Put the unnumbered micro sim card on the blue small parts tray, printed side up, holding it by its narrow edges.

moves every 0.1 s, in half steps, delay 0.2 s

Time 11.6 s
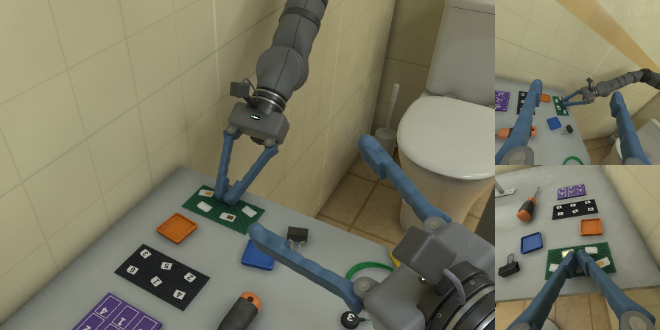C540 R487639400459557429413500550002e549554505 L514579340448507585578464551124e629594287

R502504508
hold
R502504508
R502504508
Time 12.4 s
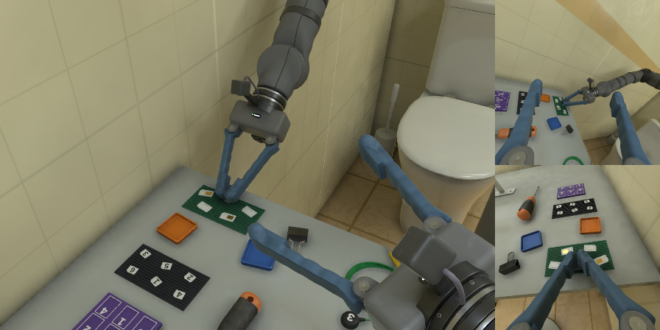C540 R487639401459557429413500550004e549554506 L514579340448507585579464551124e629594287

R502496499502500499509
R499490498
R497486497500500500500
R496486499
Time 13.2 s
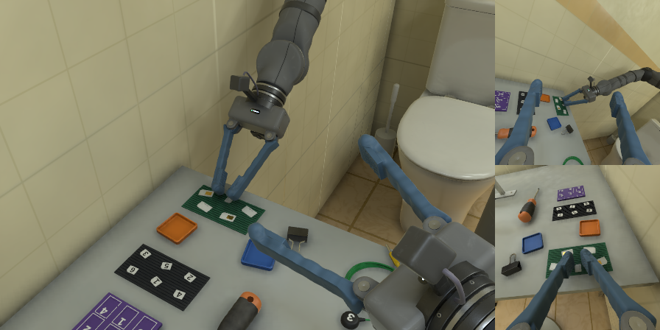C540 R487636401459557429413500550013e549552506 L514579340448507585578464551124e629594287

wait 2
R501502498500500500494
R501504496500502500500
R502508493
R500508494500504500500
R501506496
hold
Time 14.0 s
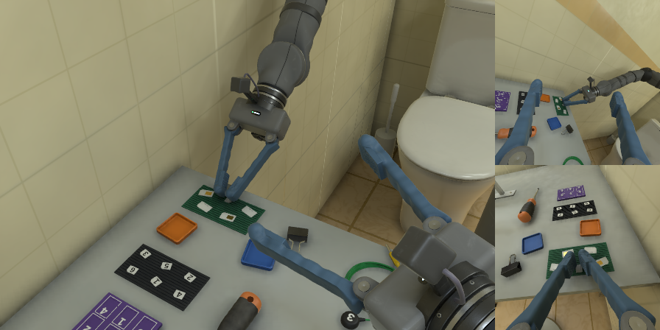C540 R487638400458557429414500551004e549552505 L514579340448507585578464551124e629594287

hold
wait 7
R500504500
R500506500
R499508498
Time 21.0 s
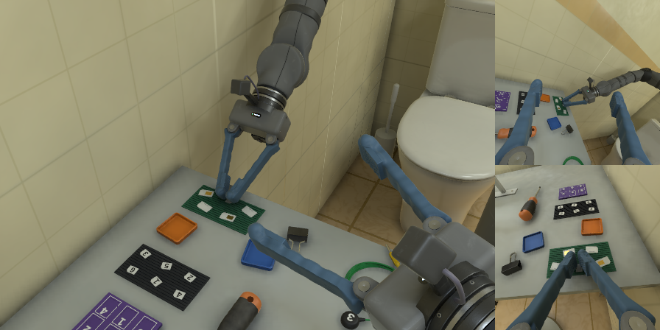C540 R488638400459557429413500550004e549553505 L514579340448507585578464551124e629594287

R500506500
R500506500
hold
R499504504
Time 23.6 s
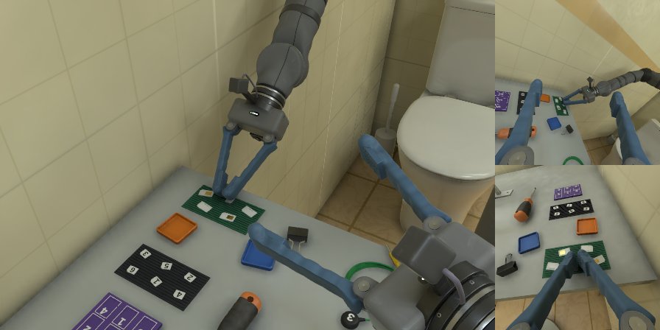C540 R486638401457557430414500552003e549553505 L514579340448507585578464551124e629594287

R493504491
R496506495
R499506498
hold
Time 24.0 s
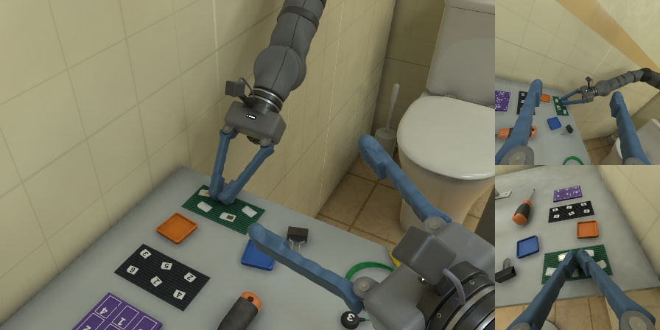C540 R485638399457557430415500552003e548553503 L514579340448507585578464551124e629594287

R501504502
R501502504
R504502505
R504502507
R504502507
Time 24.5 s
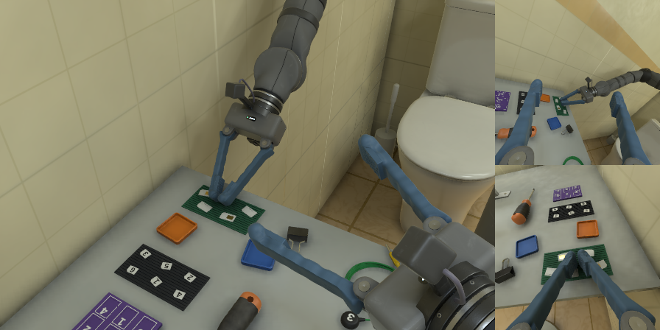C540 R485639399457557430415500552003e548554504 L514579340448507585578464551124e629594287

R504502507
R504502507
R504504507
hold
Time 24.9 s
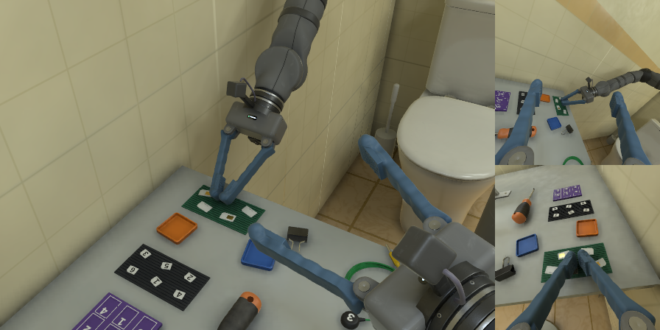C540 R485639400457557430415500552003e549554505 L514579340448507585579464551124e629594287

R503502503
hold
hold
hold
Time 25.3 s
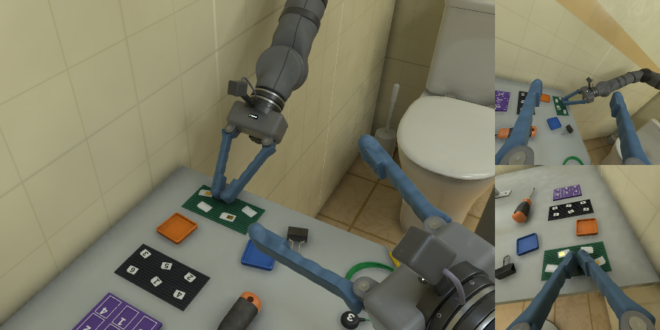C540 R486639401457557430415500552003e549554505 L514579340448507585579464551124e629594287

hold
hold
hold
R500500500
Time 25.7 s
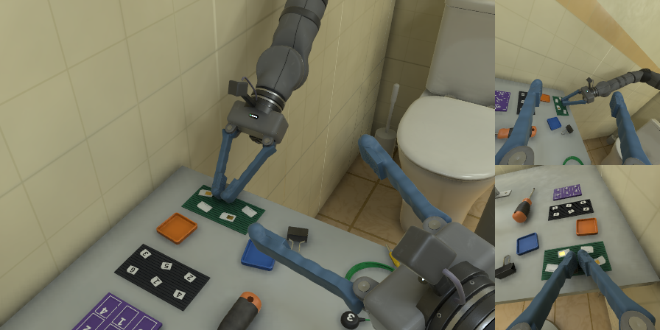C540 R486639401457557430415500552003e549554505 L514579340448507585578464551124e629594287

R500498500
R499496498
R497494497
R496494493
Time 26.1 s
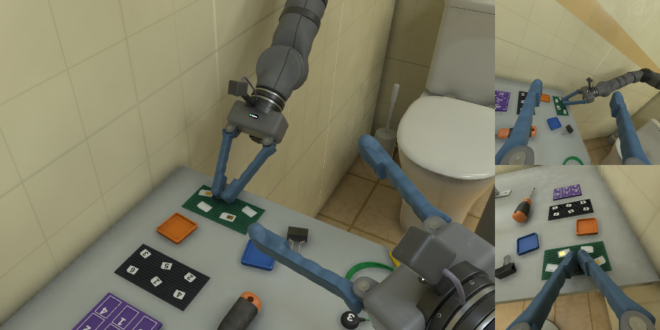C540 R486639401457557430415500552003e549553505 L514579340448507585578464551124e629594287

R496496493
hold
hold
hold
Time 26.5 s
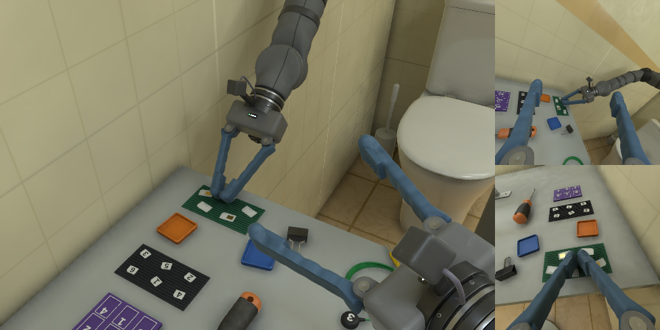C540 R485638400457557430415500552003e549553504 L514579340448507585578464551124e629594287

R502500499501500502507
R506498500
R508500500503500503500
R511500501503500503500
hold
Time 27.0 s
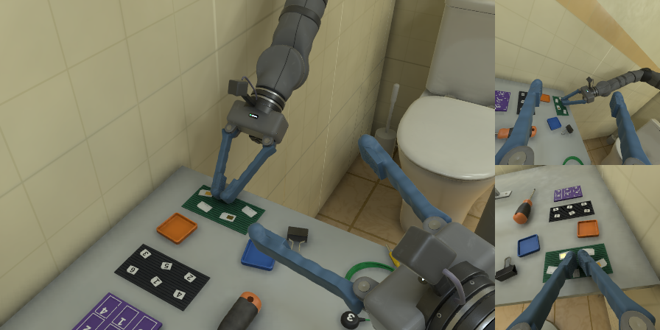C540 R486638400456557430415499552003e549553504 L514579340448507585578464551124e629594287

hold
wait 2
R500502500
R500504500
R500506500
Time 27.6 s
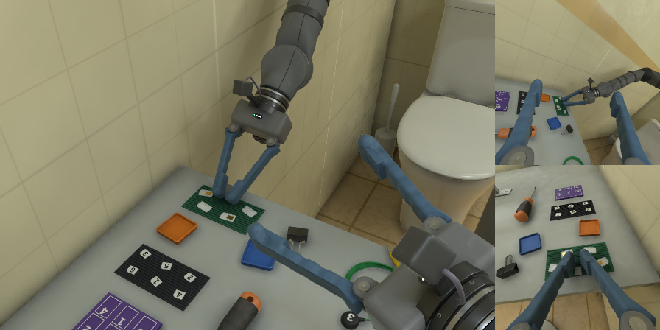C540 R487638400456557431415497552010e549552505 L514579340448507585578464551124e629594287

R500506500
R501504502
R499502504
R500502506
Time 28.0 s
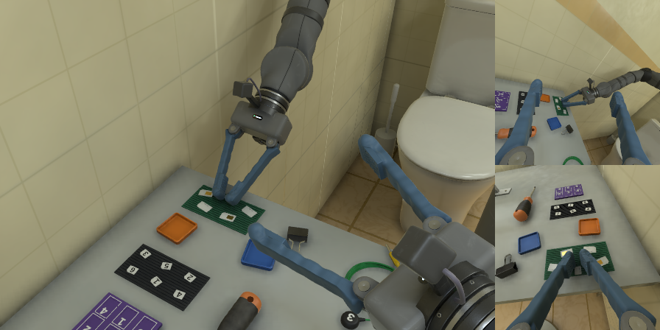C540 R487639400456557431415497552010e549553505 L514579340448507585578464551124e629594287

R498502509
R498502509
R498502509
R499502511
R498502509
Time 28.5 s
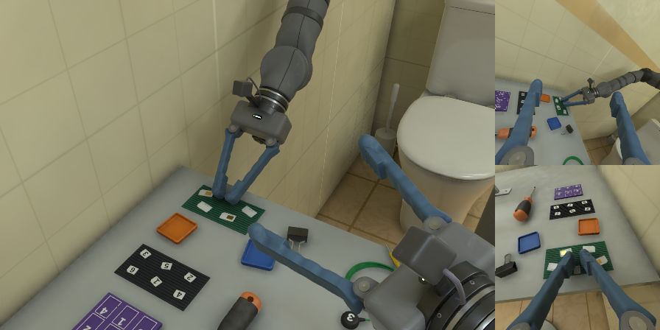C540 R487639401456557431415498552010e549553506 L514579340448507585578464551124e629594287

R498502509
R498502509
hold
hold
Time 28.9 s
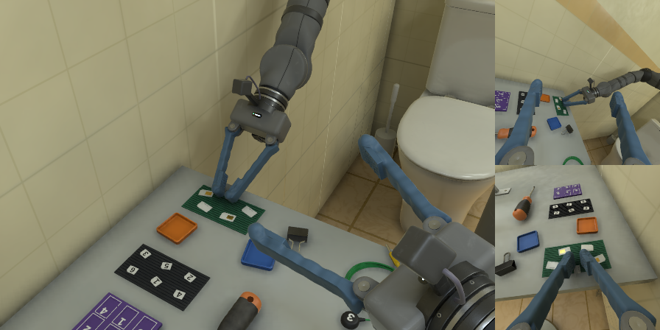C540 R487639402456557431415498552010e549553506 L514579340448507585579464551124e629594287

hold
hold
R499502504
hold
R500502506
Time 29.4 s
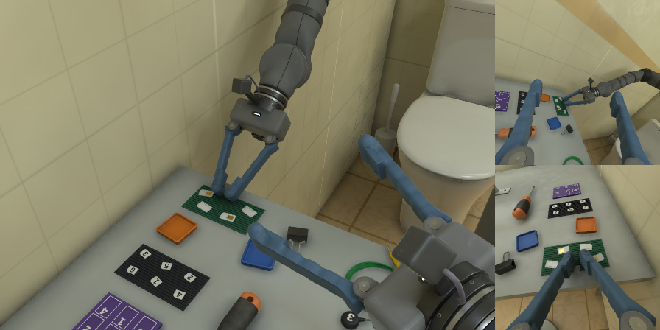C540 R486639403456557431415498552010e549553507 L514579340448507585578464551124e629594287

R500502508
R498502509
R498502509
R498502507
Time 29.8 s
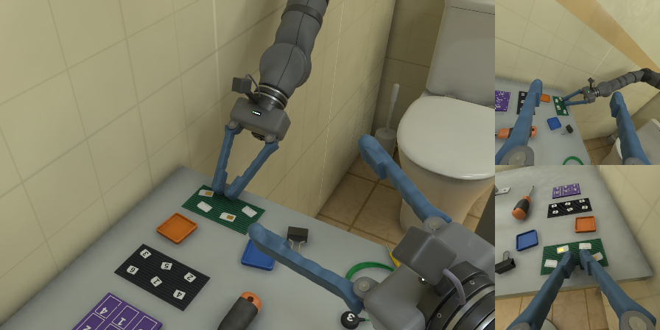C540 R486639404456557431415498552010e550553508 L514579340448507585579464551124e629594287

R500502506
R500502506
hold
R501500502
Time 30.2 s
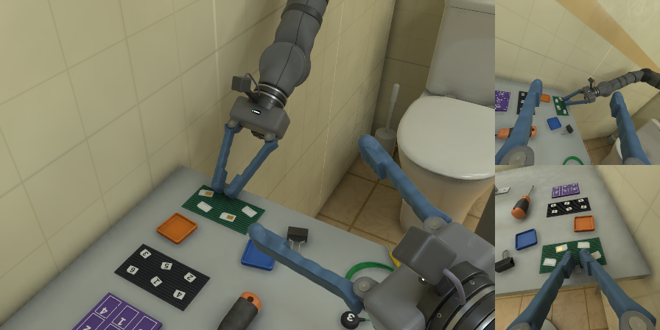C540 R486639405456557431415498552010e550553508 L514579340448507585578464551124e629594287

R501496502500500500503
R504492499499500498500
R506488498497500497500
R505490496
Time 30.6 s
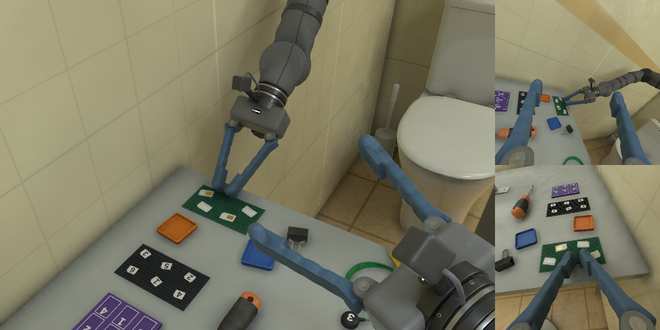C540 R486638405456557431415498553010e550553509 L514579340448507585579464551124e629594287

R504494499499500496500
hold
hold
hold
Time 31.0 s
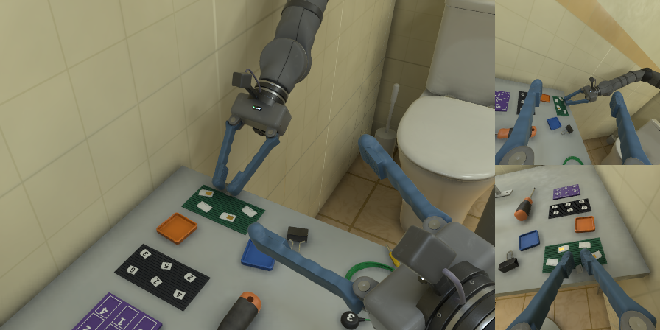C540 R487637405457557430415500552013e550551509 L514579340448507585578464551124e629594287

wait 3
R500500500500496500494
R502502501500492500500
R503506503500484500500
R505508505500478500500
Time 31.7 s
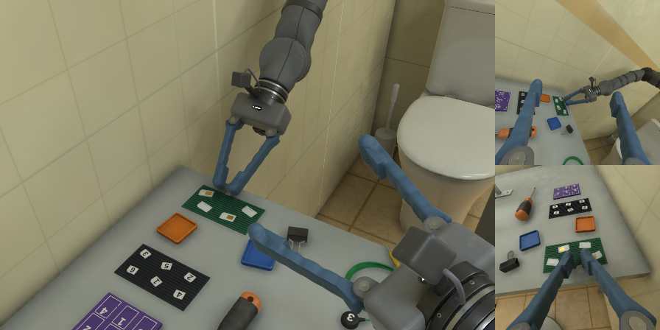C540 R487637405458557430414500552013e550551509 L514579340448507585578464551124e629594287

R505508505500478500500
R505506503498482501500
R502504501498488501500
R501502502500494500500
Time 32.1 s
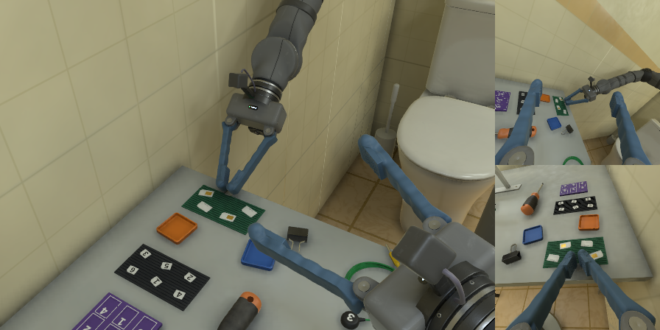C540 R488638405467557425409500541004e550554510 L514579340448507585578464551124e629594287

R500500500
hold
R501502498
R500506500
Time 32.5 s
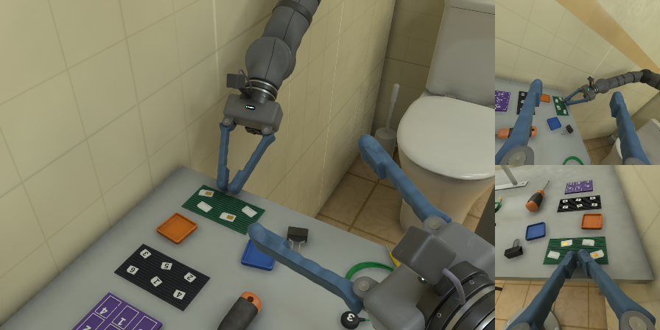C540 R488638406469557424408500538004e551554510 L514579340448507585578464551124e629594287

R500508500
R500508500
R502506499500502500500
R502506501500506500500
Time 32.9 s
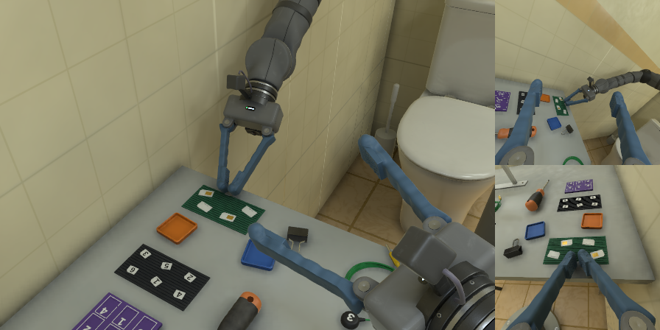C540 R488639405469557424408500538004e551555510 L514579340448507585578464551124e629594287

R505506503500508500500
R507506502500508500500
R507508502500508500500
R507508504499508498500
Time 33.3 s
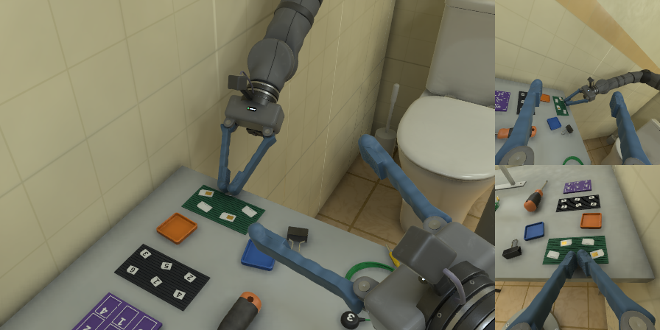C540 R489639406465557425409499542004e551555510 L514579340448507585579464551124e629594287

R509508504499508498500
R509508504501510498500
R509506504501510498500
R509506504501510498500
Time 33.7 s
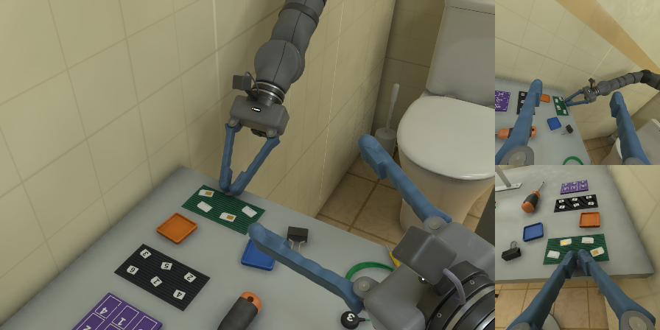C540 R489639406462556427411499545004e551555511 L514579340448507585579464551124e629594287

R509506504499510498500
R509504502500508500500
R507504502500506500500
hold
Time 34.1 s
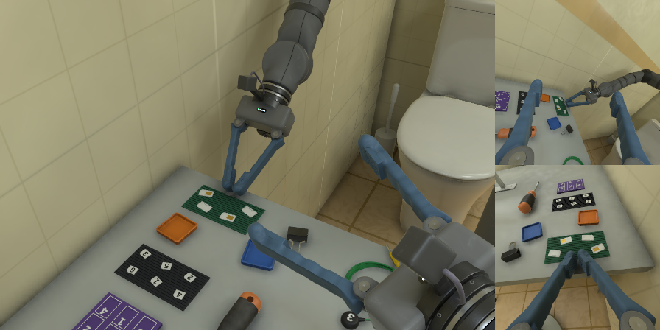C540 R490640407458557429414500551004e551554512 L514579340448507585579464551124e629594287

R502500499
R502496499499500498514
R498488499
R494482500
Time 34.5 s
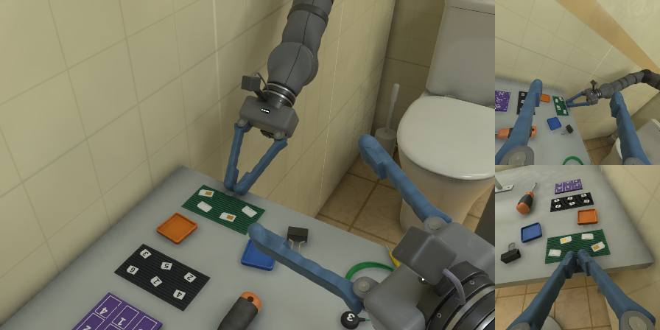C540 R491640407457557430415499552004e551554512 L514579340448507585578464551124e629594287

R494484500
hold
hold
hold
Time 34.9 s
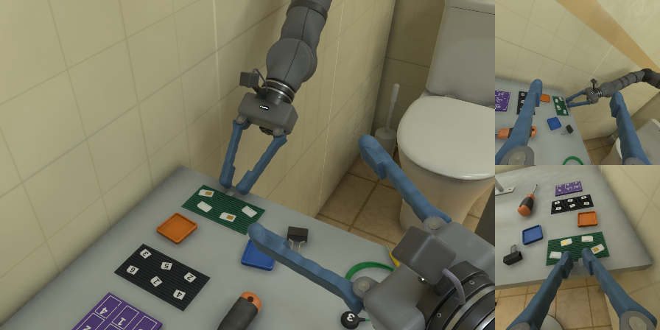C540 R490637407457557430415500552018e551552512 L514579340448507585578464551124e629594287

R497498490500500500491
R495498481499500498500
R492502471497500497500
R491506469
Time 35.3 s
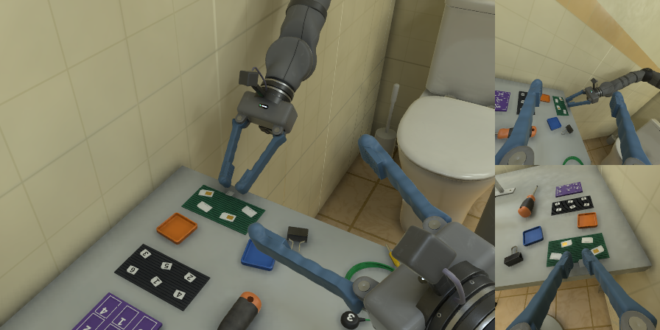C540 R490637405457557430415500552018e550551511 L514579340448507585578464551124e629594287

R493506477
R497502488499500498500
R499500496
hold
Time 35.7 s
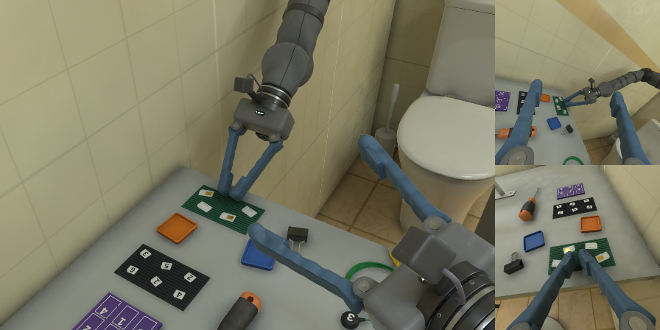C540 R489638401458557429415502552007e549553507 L514579340448507585578464551124e629594287

R500502500
R500506500
hold
R500506500
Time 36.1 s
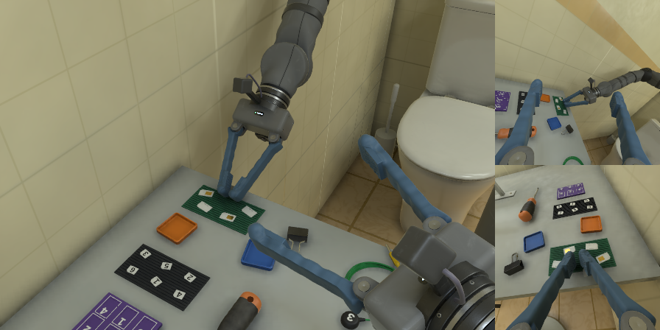C540 R489638401459557429415503552007e549553507 L514579340448507585578464551124e629594287

R501502502
R501502504
R504502507
R505502509
R505502509
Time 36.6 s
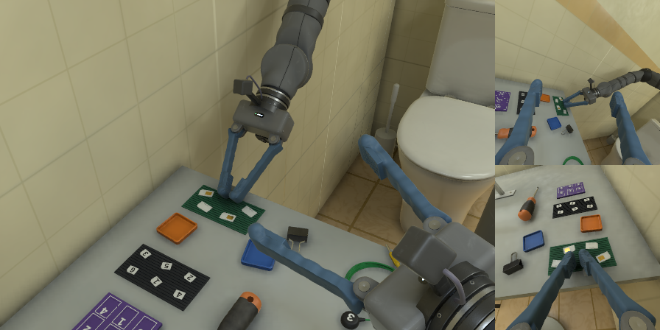C540 R489639401459557429415503552007e549553507 L514579340448507585578464551124e629594287

R505502509
hold
hold
R501498502
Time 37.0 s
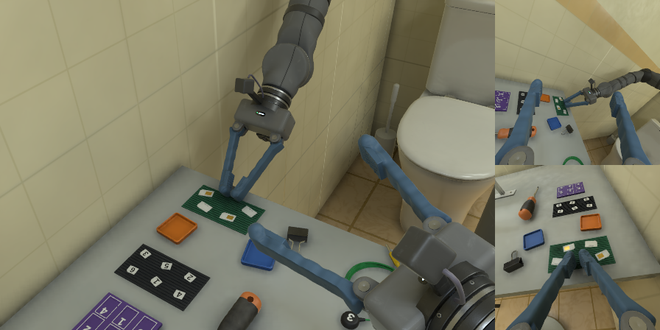C540 R490639403459557429415503552007e550553508 L514579340448507585578464551124e629594287

R499496502500502500506
R493492510502502501500
R484488517504500505500
R484490517
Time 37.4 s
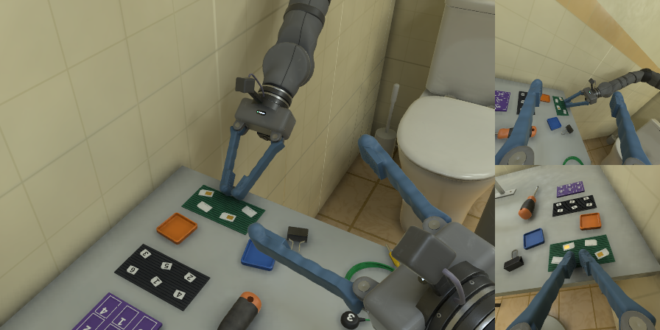C540 R490638403458557429415503552008e550553509 L514579340448507585579464551124e628594287

hold
hold
hold
hold
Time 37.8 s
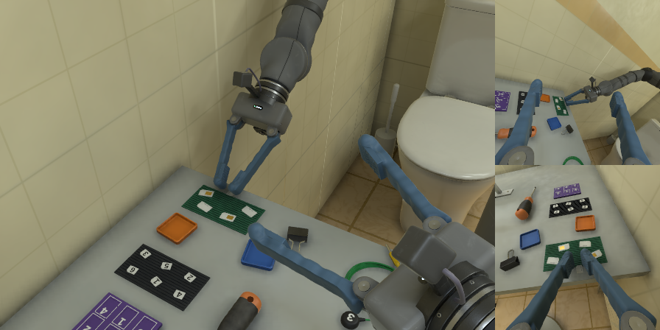C540 R488637405457557430415500552013e550551509 L514579340448507585578464551124e629594287

R502502501500500500495
R504506501
R505508503500498500500
R505510503
R503508503500498500500
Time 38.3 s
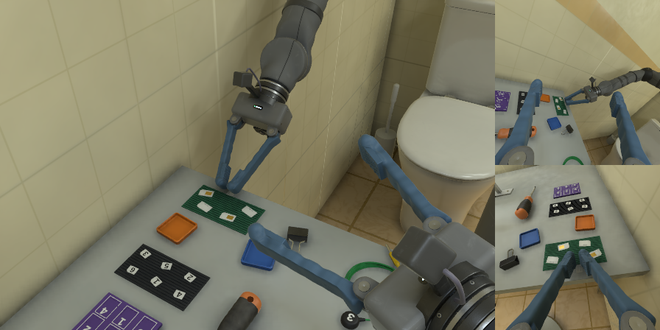C540 R488638406458557430414500552006e550552510 L514579340448507585578464551124e629594287

hold
hold
hold
R499502498
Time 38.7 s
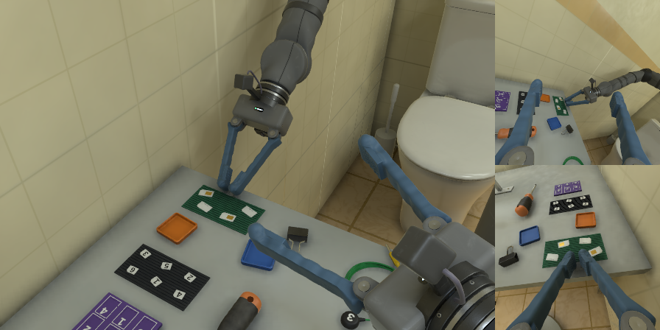C540 R488639406458557430414500551006e551553510 L514579340448507585578464551124e629594287

R499506498
R499508498
R502508499
hold
R504504501
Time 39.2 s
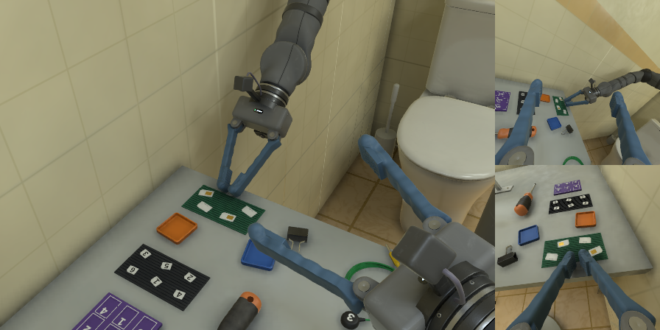C540 R488640406458557430414500551006e551554510 L514579340448507585578464551124e629594287

R507504502
R509504502
R511504501
R509504502
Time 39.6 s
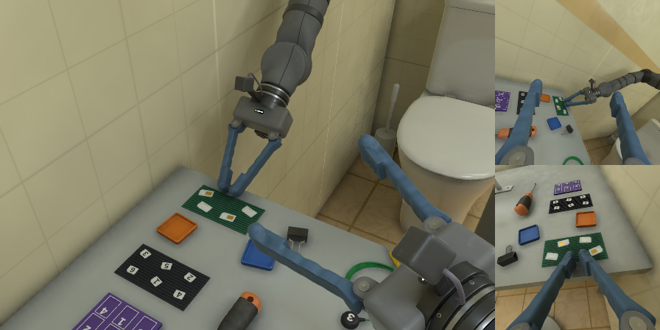C540 R489640406458557430414499551007e551554510 L514579340448507585579464551124e629594287

hold
hold
hold
R502504501499500498497
